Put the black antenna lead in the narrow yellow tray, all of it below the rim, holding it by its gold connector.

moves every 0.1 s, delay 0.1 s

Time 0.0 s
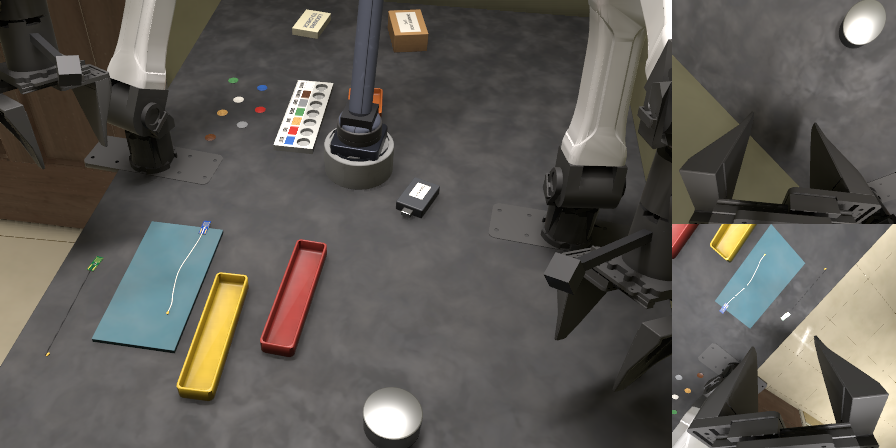C544 R419634417499598479425486436075 L554644351486596475460518590075

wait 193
R500501498500497501460
R500501495500493503460
R499502492500489505460
R498502488500485507480
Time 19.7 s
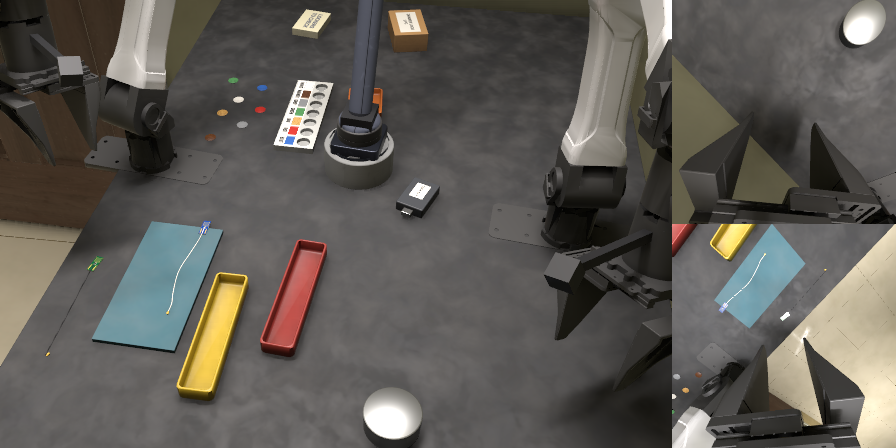C544 R419634417499598479427485433038 L554644351486596475460518590075

R496503486500482509500
R495503484501480510500
R496504483501479510500
R497504483501478510500
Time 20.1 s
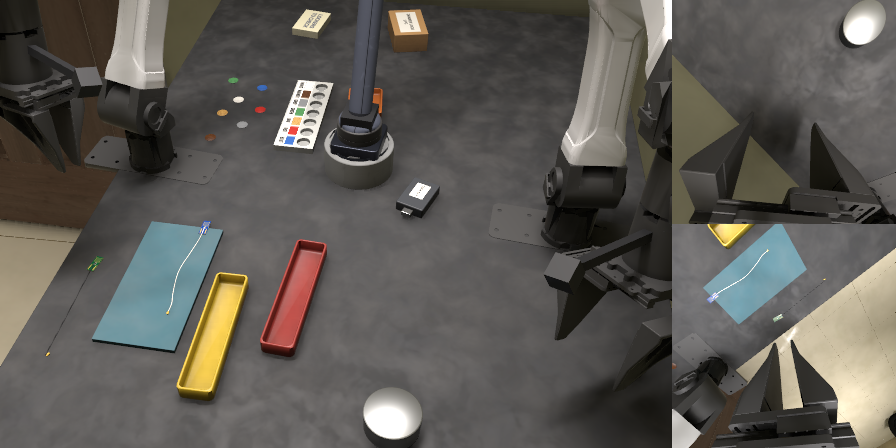C544 R418635413494598480443480421018 L554644351486596475460518590075

R497504483500478510500
R497503483500478509500
R497503482500479509500
R498504482500479510500
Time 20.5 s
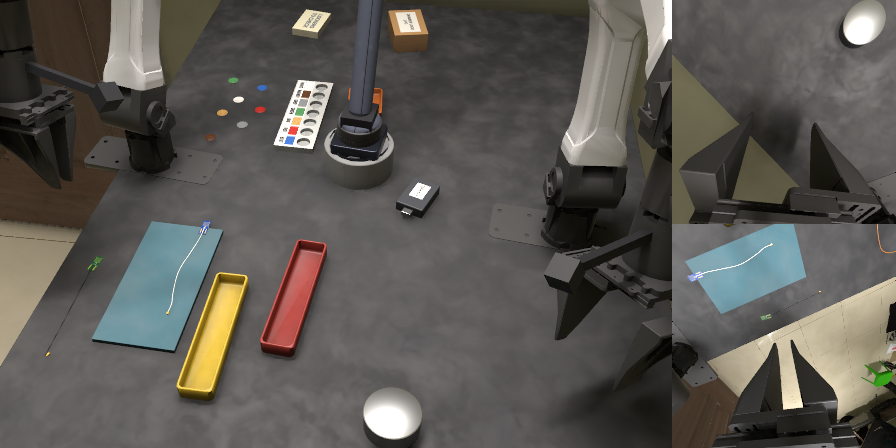C544 R417637407489597478467476409018 L554644351486596475460518590075

R498506483500479510500
R498507484501478510500
R497507483501478510500
R497508483500478510500
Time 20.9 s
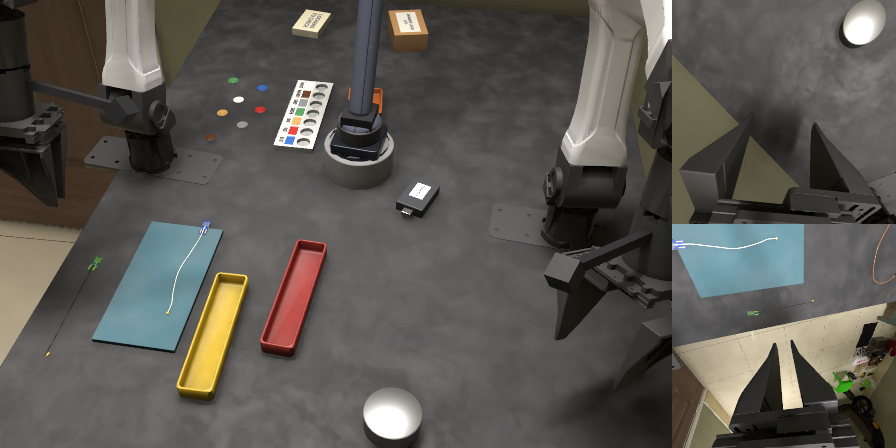C544 R416639402484596476493474404018 L554644351486596475460518590075

R497508482500478510500
R497509482500479510500
R497510482501479510500
R497511482500479510500
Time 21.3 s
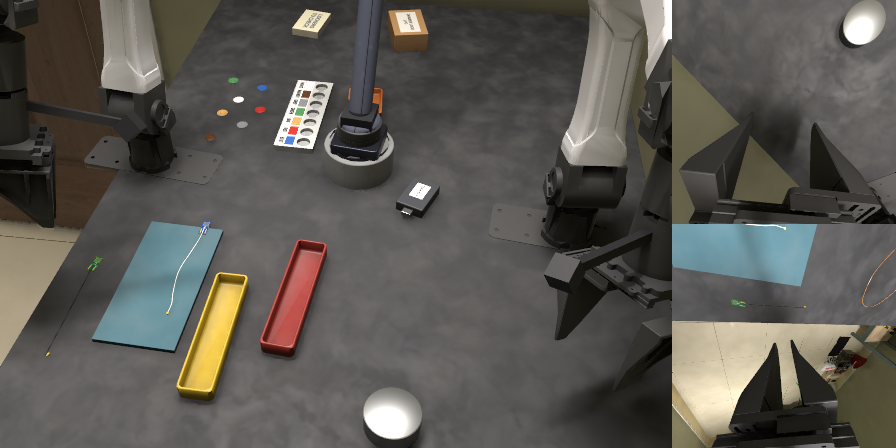C544 R415642396480594471521476405018 L554644351486596475460518590075

R498512482500478510500
R499512483500478510500
R499514484501478510500
R498516484502479509500
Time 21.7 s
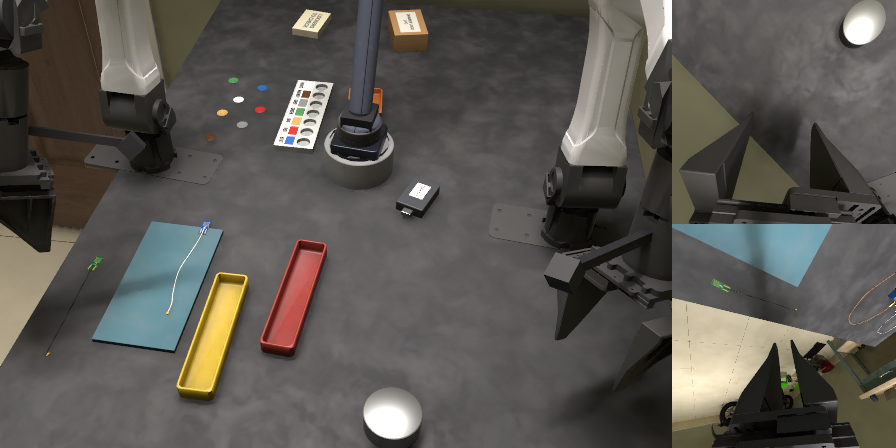C544 R415645390477591466546479414018 L554644351486596475460518590075

R497518484502479509500
R497519484501479510500
R498521484501478510500
R498524484501479510500
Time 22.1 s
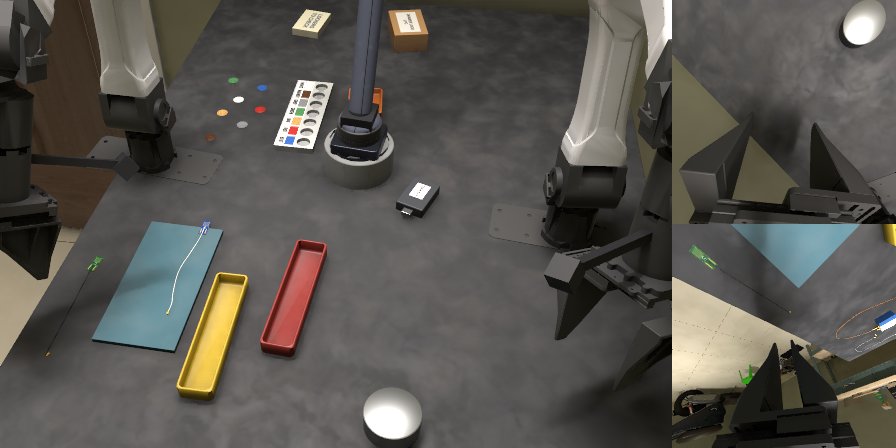C544 R414651385476589461568487428018 L554644351486596475460518590075

R498527485501480509500
R498528487501483508500
R499527489501486507500
R500524490501488505500
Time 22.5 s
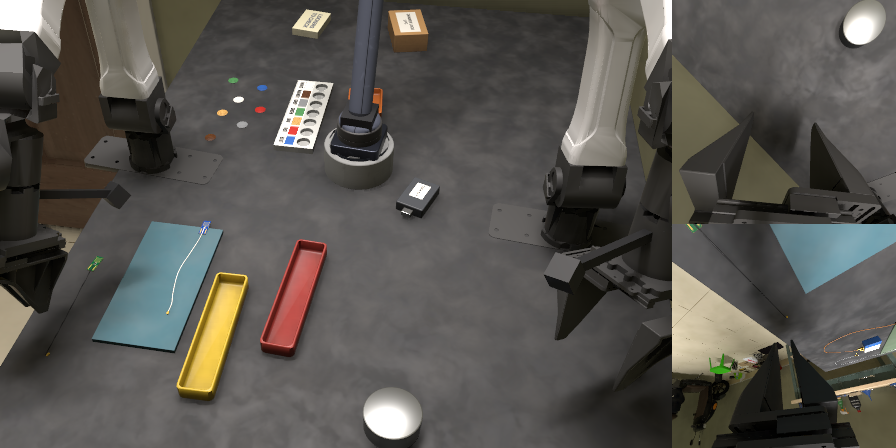C544 R413659380476587456584495446018 L554644351486596475460518590075

R500519493501491504500
R500514496
hold
R500505500
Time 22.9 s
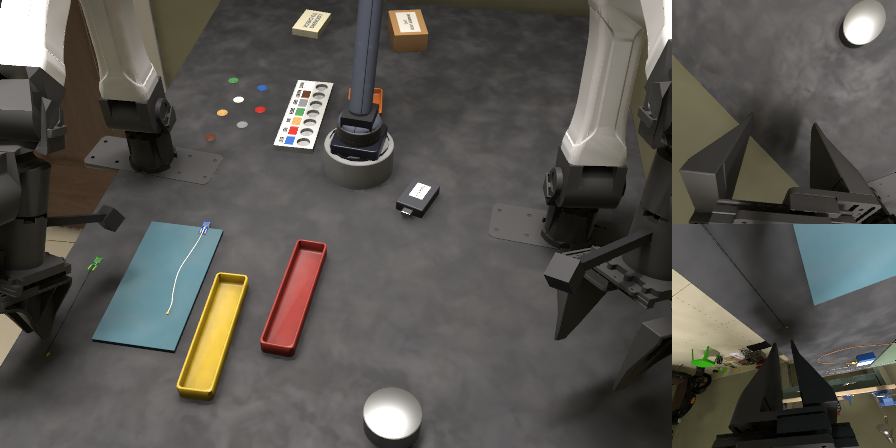C544 R413665377477586454589500455018 L554644351486596475460518590075

hold
hold
hold
hold
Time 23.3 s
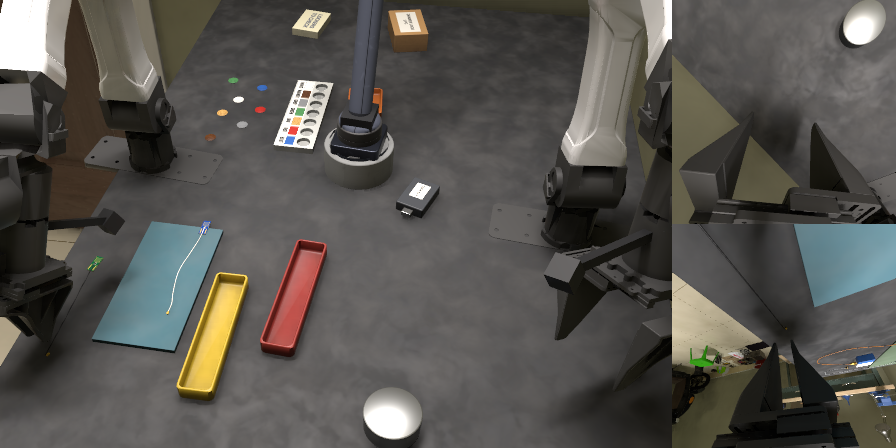C544 R413665376477585453589500455018 L554644351486596475460518590075

hold
hold
hold
hold
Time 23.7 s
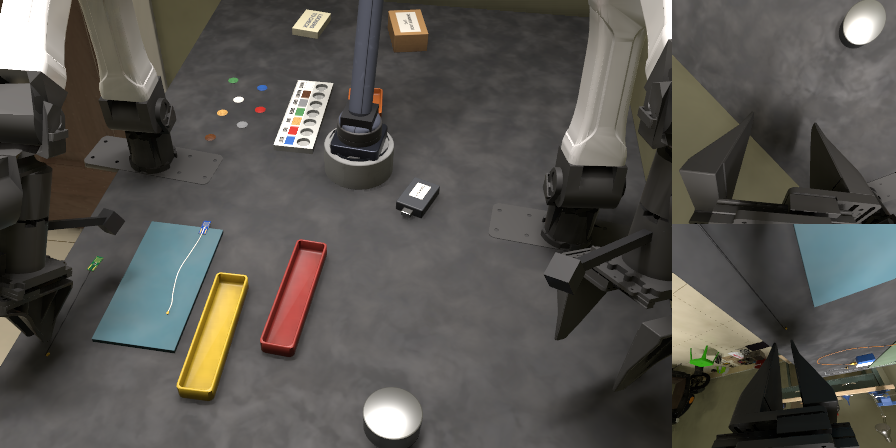C544 R413665376477585453589500455018 L554644351486596475460518590075

hold
hold
hold
hold
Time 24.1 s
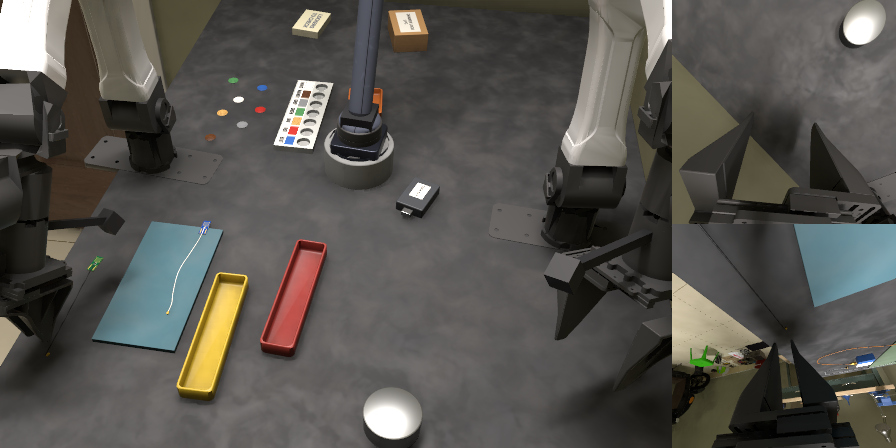C544 R413665376477585453589500455018 L554644351486596475460518590075

hold
hold
hold
hold
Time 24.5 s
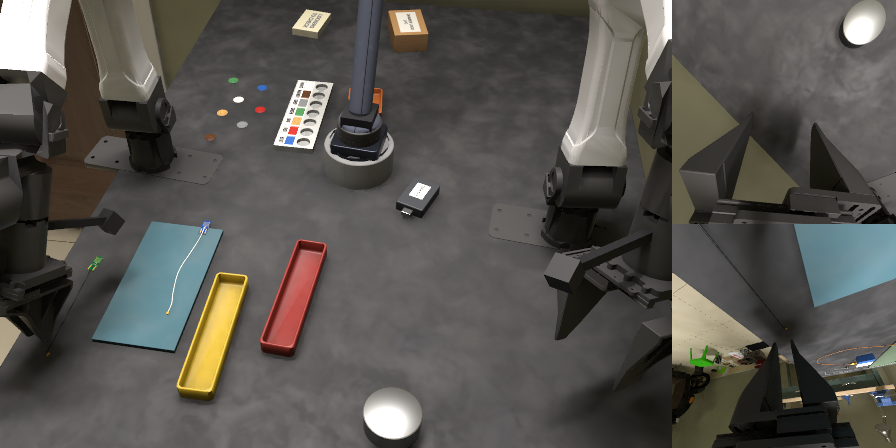C544 R413665376477585453589500455018 L554644351486596475460518590075

hold
hold
hold
hold
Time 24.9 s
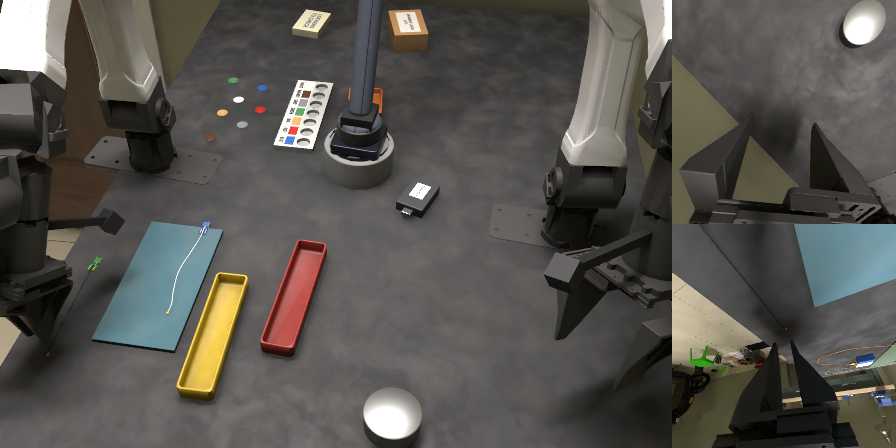C544 R413665376477585453589500455018 L554644351486596475460518590075

hold
hold
hold
hold
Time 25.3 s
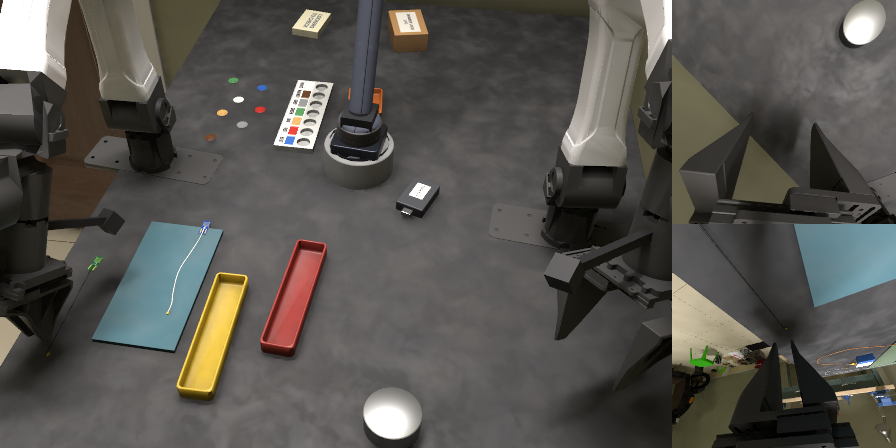C544 R413665376477585453589500455018 L554644351486596475460518590075

hold
hold
hold
hold
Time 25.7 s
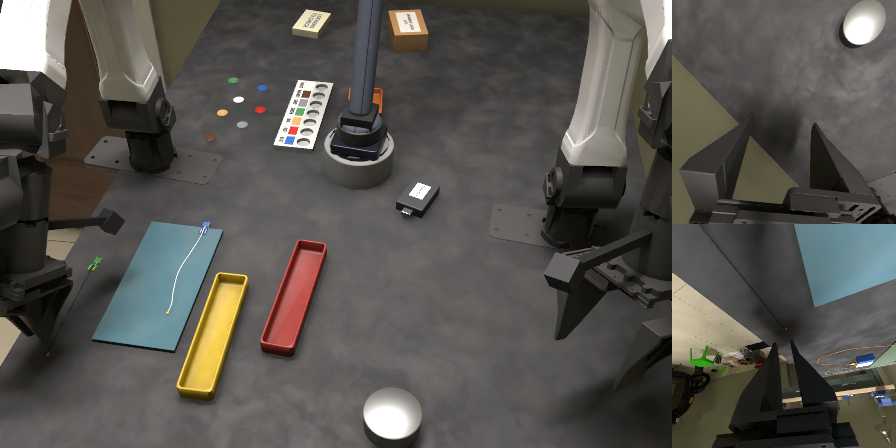C544 R413665376477585453589500455018 L554644351486596475460518590075

hold
hold
hold
hold
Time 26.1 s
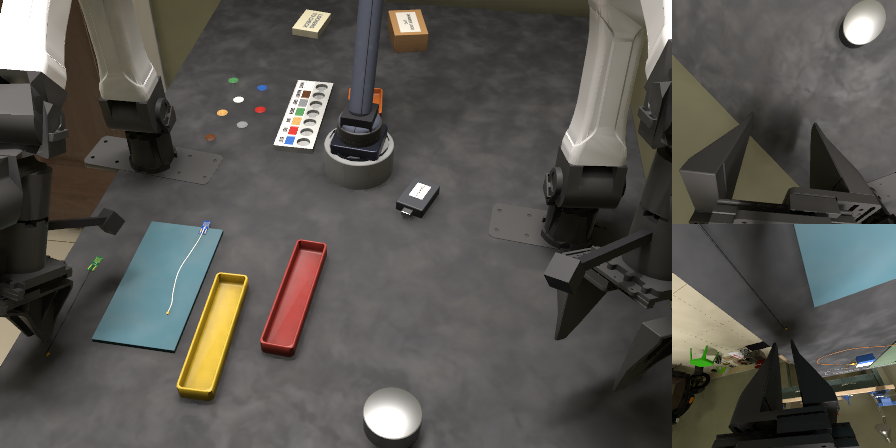C544 R413665376477585454589500455018 L554644351486596475460518590075

hold
hold
hold
R502507499501499501500
R503511497501498501500
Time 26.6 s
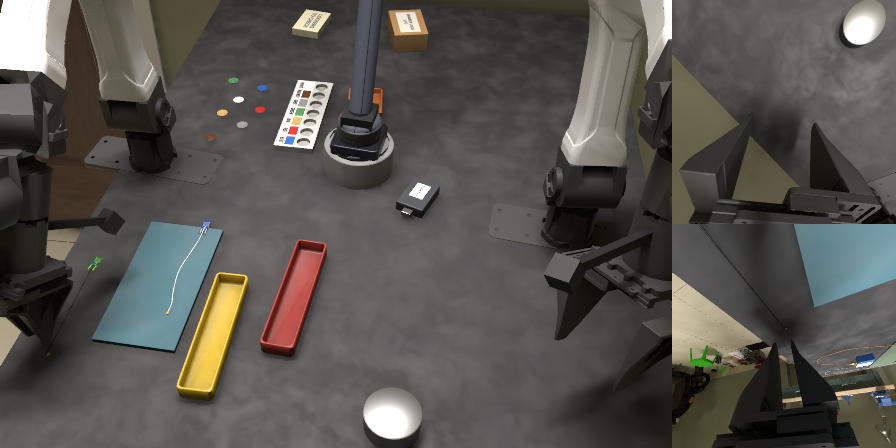C544 R413665376477585454589500455018 L554644351486596475460518590075

R503515497
R501516498500499501500
R501514499
R500511500
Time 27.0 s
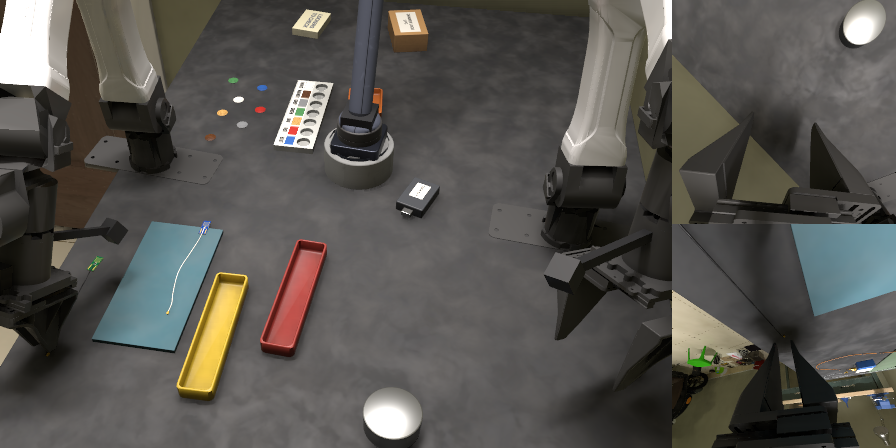C544 R414669375477586454590501457018 L554644351486596475460518590075

R500508500
hold
hold
hold
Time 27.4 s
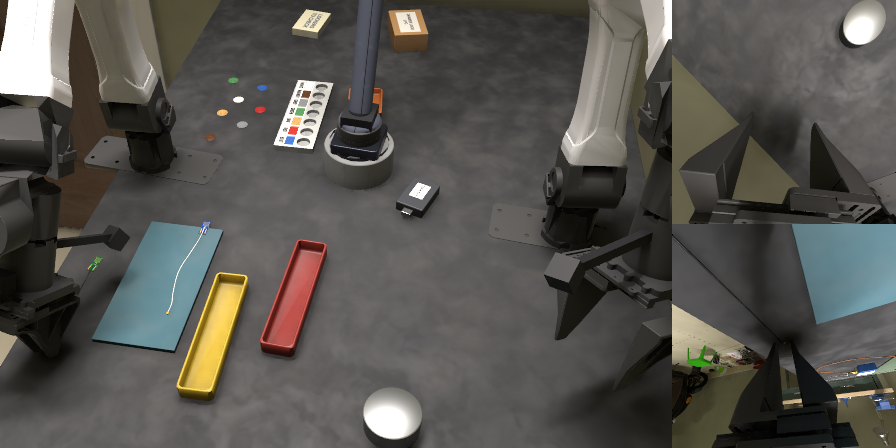C544 R414671375477585453590501457018 L554644351486596475460518590075

hold
hold
hold
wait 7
R500506501501500501496
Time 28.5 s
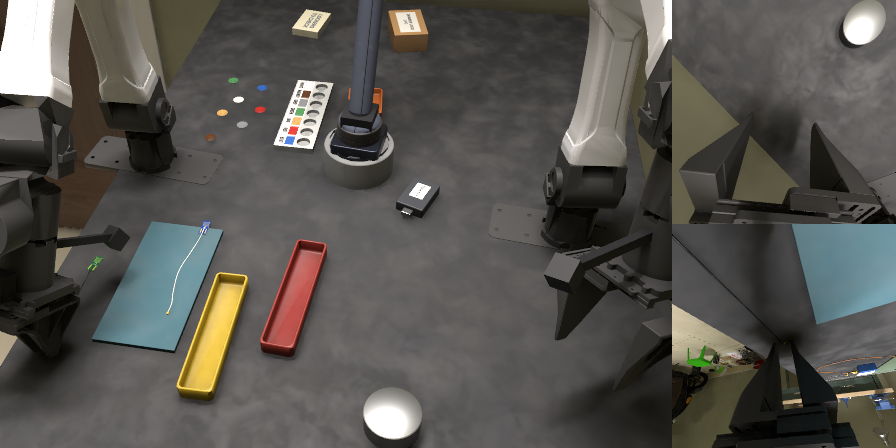C544 R414671375477585453590501457018 L554644351486596475460518590075

hold
R499505501501500501496
R499505501501500500496
R500506501501499500497
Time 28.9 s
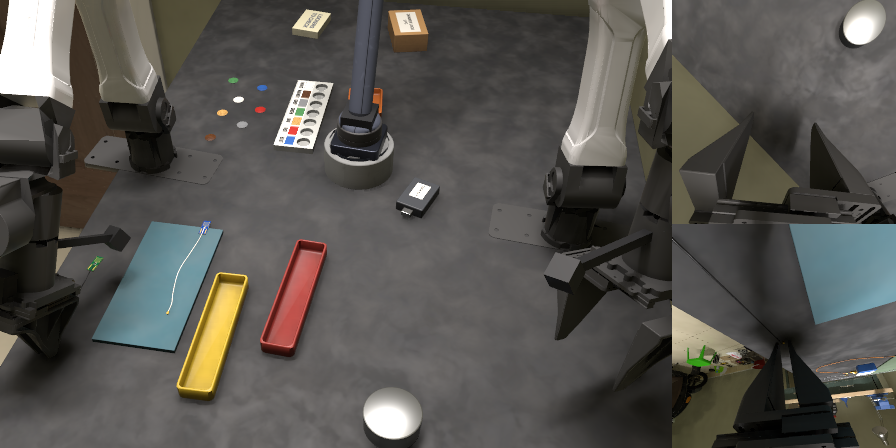C544 R414671375476585453590501456012 L554644351486596475460518590075

R500506501501499500497
hold
R500505502501500500497
hold
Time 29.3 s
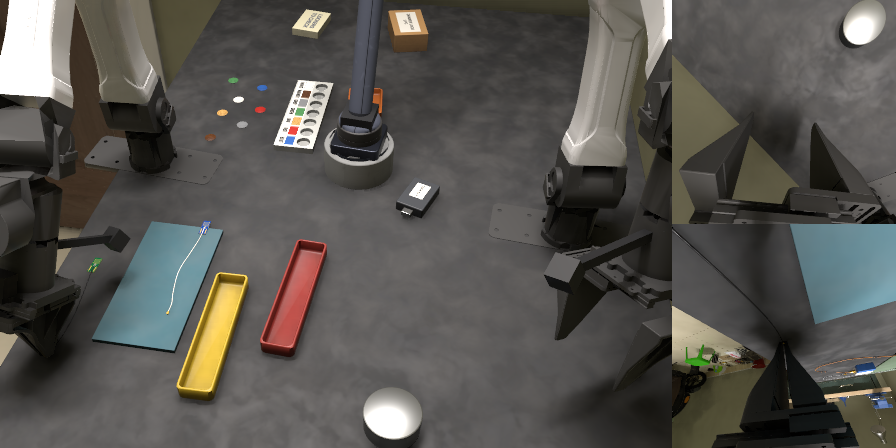C544 R414671375477585453590501457004 L554644351486596475460518590075

hold
hold
hold
R500506503502500500506
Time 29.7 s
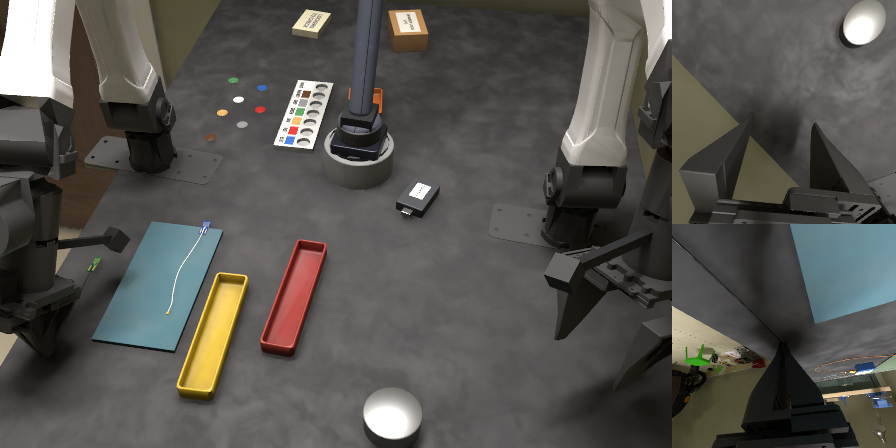C544 R414671375477585452590501457001 L554644351486596475460518590075

hold
hold
hold
hold
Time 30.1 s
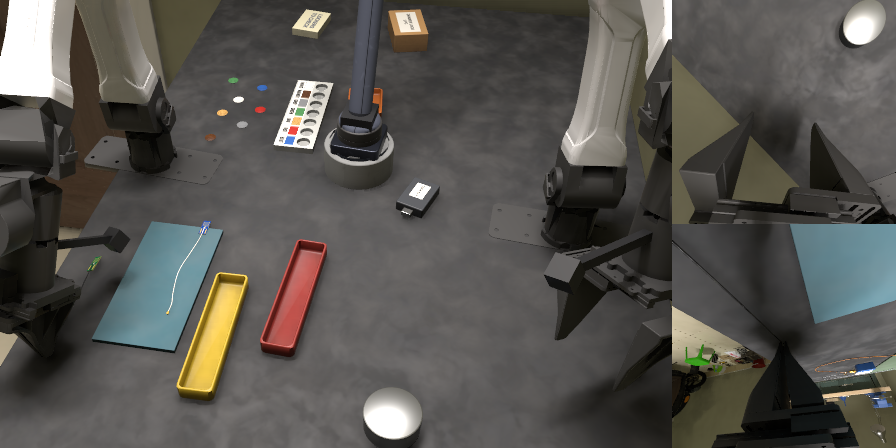C544 R414671375477585452590501457002 L554644351486596475460518590075

hold
hold
hold
hold
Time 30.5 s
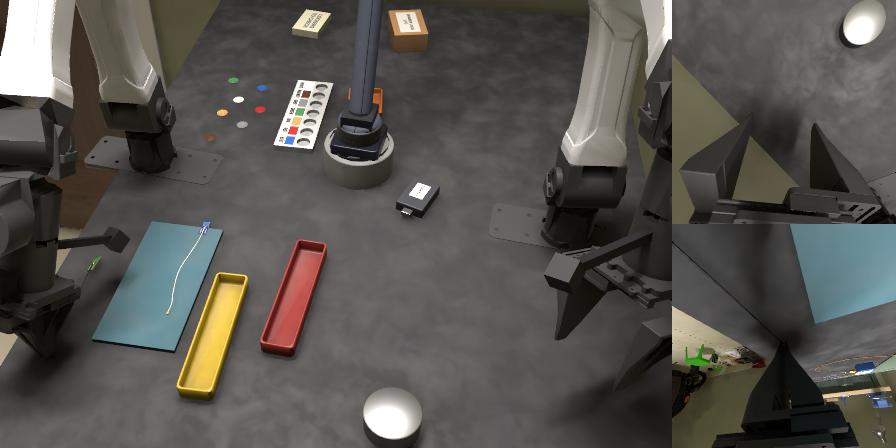C544 R414671375477585452590501457002 L554644351486596475460518590075

hold
hold
hold
hold
hold
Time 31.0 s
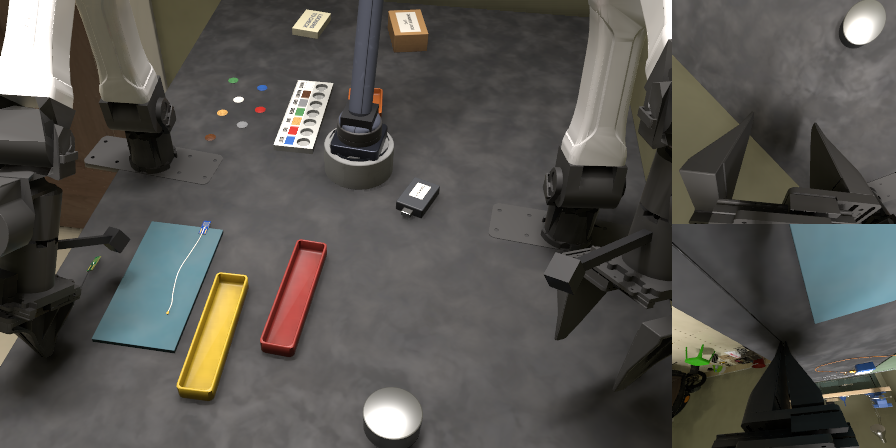C544 R414671375477585452590501457002 L554644351486596475460518590075

hold
hold
hold
hold
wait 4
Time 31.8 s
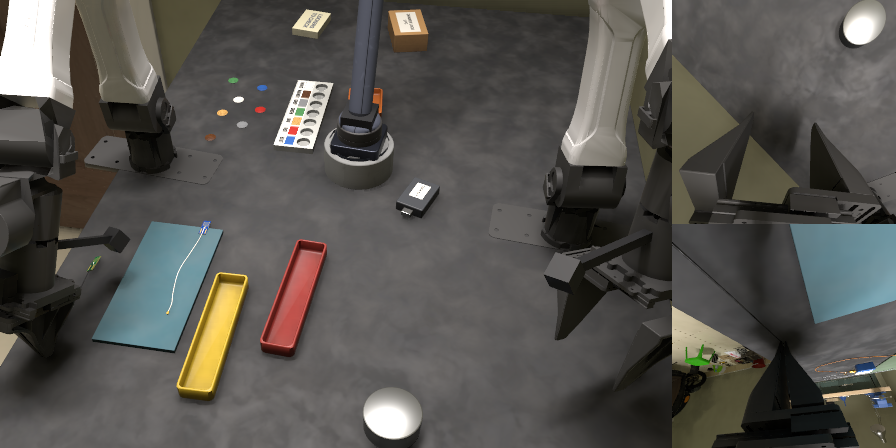C544 R414671375477585452590501457002 L554644351486596475460518590075

hold
hold
hold
hold
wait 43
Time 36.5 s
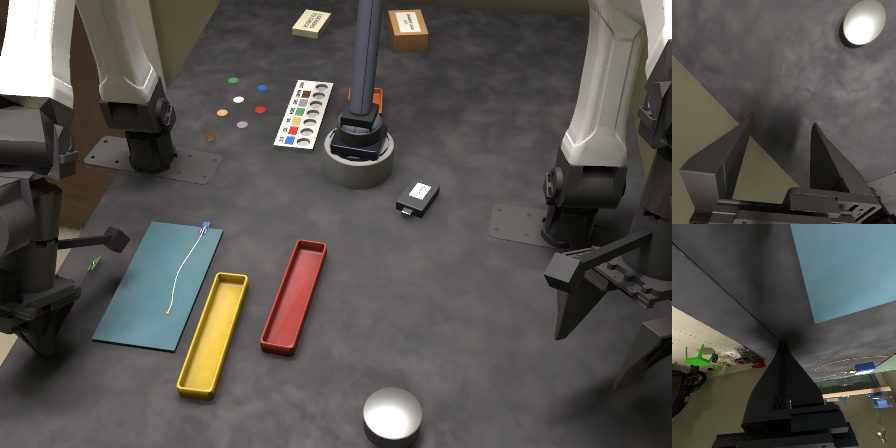C544 R414671375477585452590501457002 L554644351486596475460518590075

hold
hold
hold
hold
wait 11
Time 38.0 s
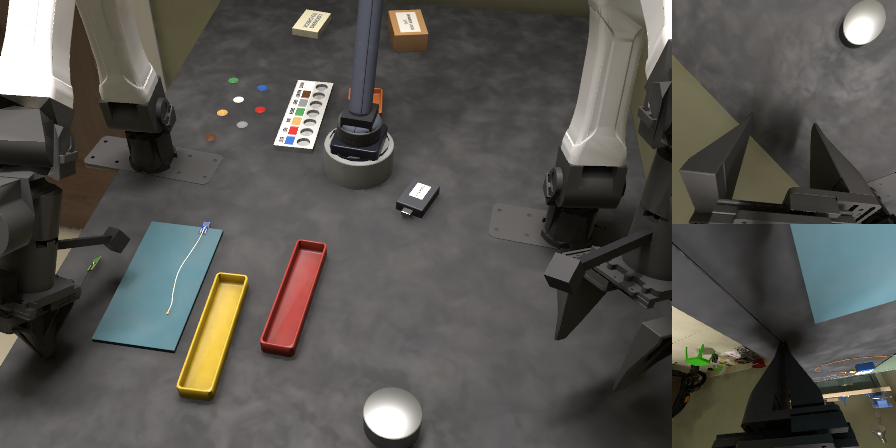C544 R414671375477585452590501457002 L554644351486596475460518590075

hold
hold
hold
hold
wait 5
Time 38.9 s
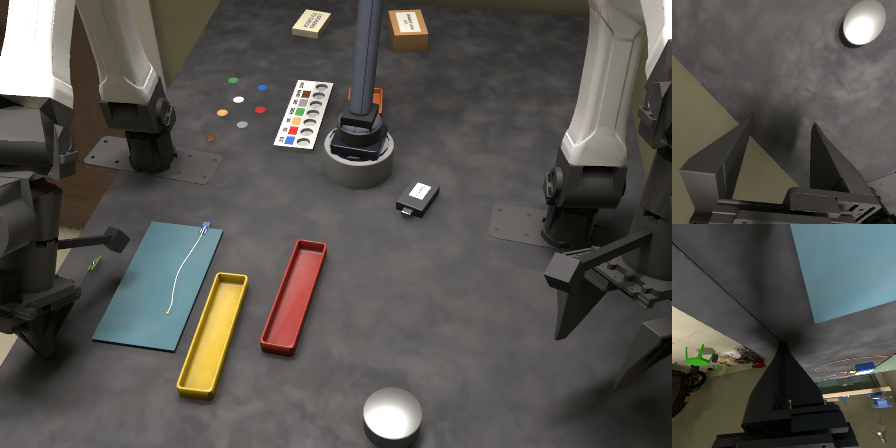C544 R414671375477585452590501457002 L554644351486596475460518590075

hold
hold
hold
hold
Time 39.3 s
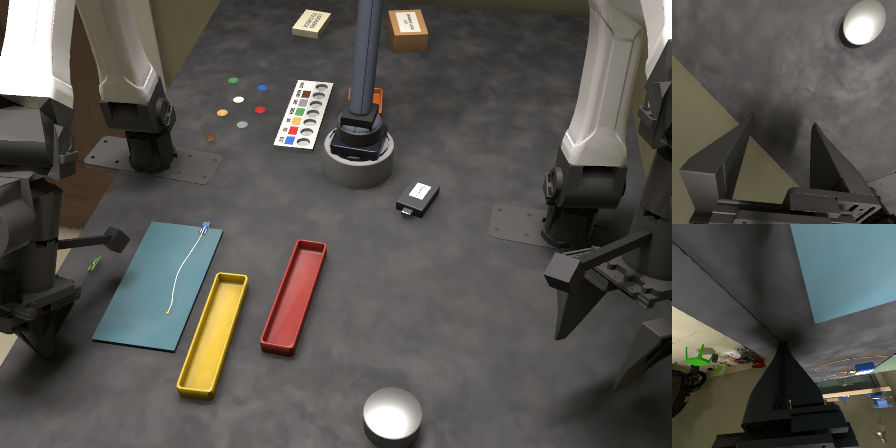C544 R414671375477585452590501457002 L554644351486596475460518590075

hold
hold
hold
hold
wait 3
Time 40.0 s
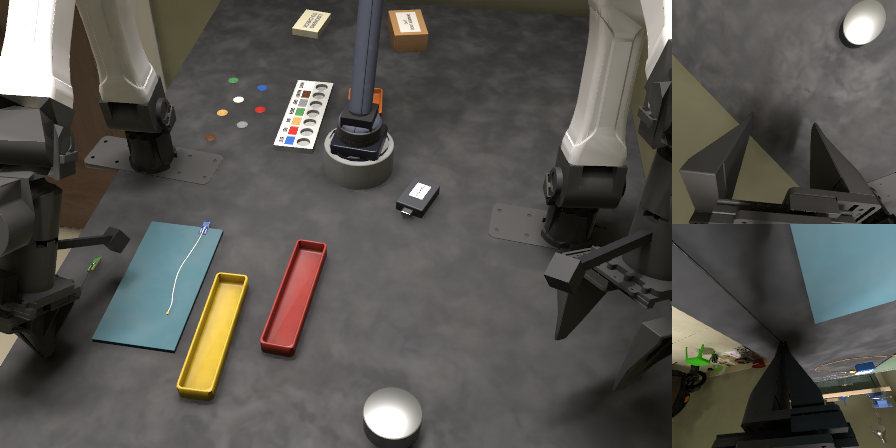C544 R414671375477585452590501457002 L554644351486596475460518590075

hold
hold
hold
hold
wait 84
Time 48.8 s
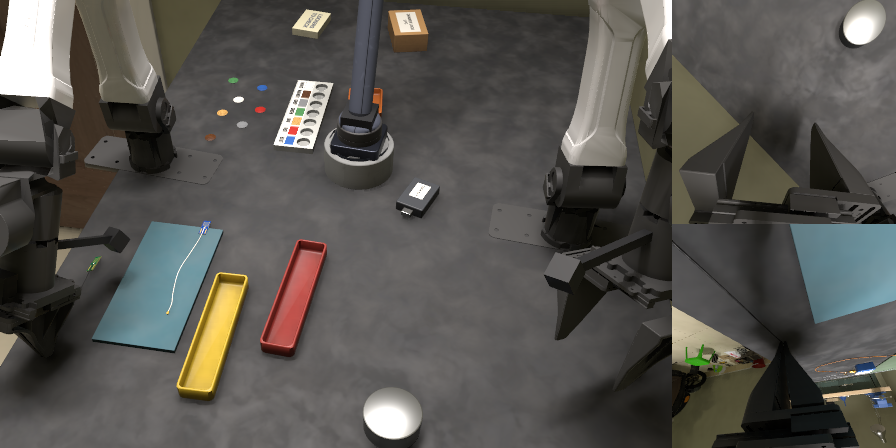C544 R414671375477585452590501457002 L554644351486596475460518590075

hold
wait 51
R500501504
R500496505
R500488506
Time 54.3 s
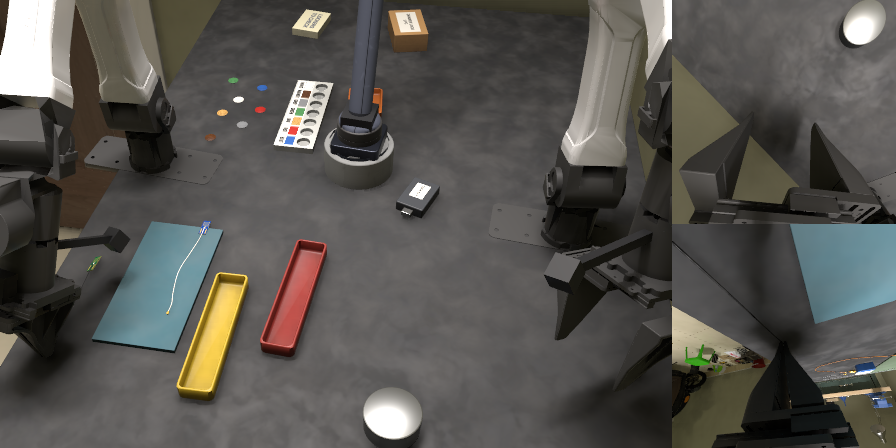C544 R414671375477585452590501457002 L554644351486596475460518590075

R500480507
R500472506
R501468505
R501472504
